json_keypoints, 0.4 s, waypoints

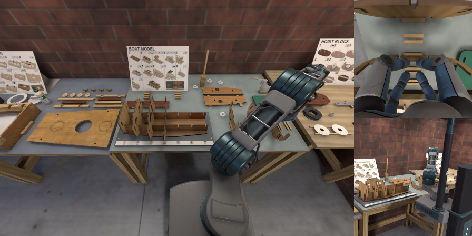R 510 -399 52, 0 0 -100, 71 -70 0, 26, tips 0 -22 158, 22 0 157, 0 23 157, -22 0 157. Base. Head 0 52. Camera 16 163 664, 62 0 -78, 0 -100 0
{"arm": {"points": [510.1, -399.4, 172.4, 493.5, -383.2, 52.4, 525.9, -415.3, 52.3], "thumb": [0.0, -22.1, 157.5], "index": [22.4, 0.0, 157.5], "middle": [0.0, 22.5, 157.3], "ring": [-22.2, 0.0, 157.3]}, "base": [0.0, 0.0, 0.000], "head": [0.001, 0.899]}

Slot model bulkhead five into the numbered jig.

{"arm": {"points": [510.1, -398.3, 116.9, 493.9, -382.7, -3.1, 526.0, -414.3, -3.1], "index": [22.7, 0.0, 157.6], "middle": [0.0, 22.0, 157.3], "ring": [-21.8, 0.0, 156.8]}}
